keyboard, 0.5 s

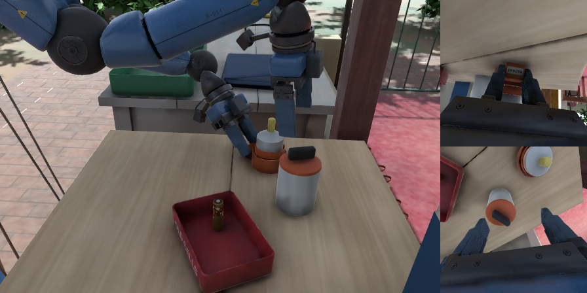R 137 283 595, 17 98 5, 42 -12 90, 94. L 74 435 737, 52 71 -49, 69 0 73, 32. Base. Camera 457, 0 51 86, 100 -1 0

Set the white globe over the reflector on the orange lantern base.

R> d8 f21 s31 k6 q22 L> x32
